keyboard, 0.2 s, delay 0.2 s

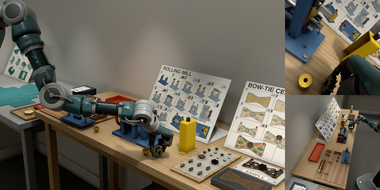R 66 627 1275, 0 100 0, 71 0 70, 24, tips 15 18 124, 15 72 125, 6 44 66, -10 40 59, -21 40 53. Base. Camera 648, 0 29 96, 100 0 0

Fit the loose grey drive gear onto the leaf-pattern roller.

> a5 r27 w10 i1 l1 x15 little 0 1 -1
